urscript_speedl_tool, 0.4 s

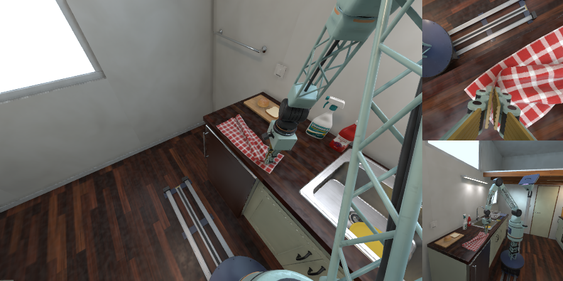R 313 704 480, 0 100 0, 1 0 100, 2. Base. Head 19 48. Camera 907, 0 75 66, 100 0 0

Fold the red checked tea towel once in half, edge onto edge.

speedl(in_tool([-0.002, -0.002, 0.014, 0.00, 0.00, 0.00]), a=5)
rq_move(251)
set_base([0.000, 0.000, 0.000])
set_head([0.00, 0.00])
